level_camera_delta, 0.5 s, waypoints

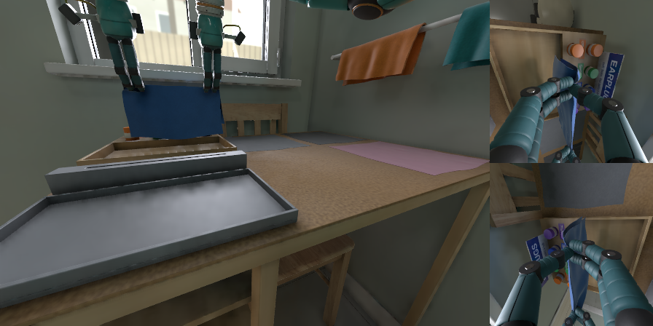R -96 -54 496, -14 93 35, 32 38 -87, 0, tips 0 -5 143, 12 5 145, -12 5 145. L -263 -52 433, -13 93 35, -32 -38 87, 0, tips 0 5 143, 12 -5 145, -12 -6 145. Base. Head -19 19. Camera 123, 0 32 95, 100 0 0

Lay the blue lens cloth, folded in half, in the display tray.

R463515514505500502501t500515492i500488495m500487494 L463515514505499502501t500486492i500511495m500511494 B500500500 E501500
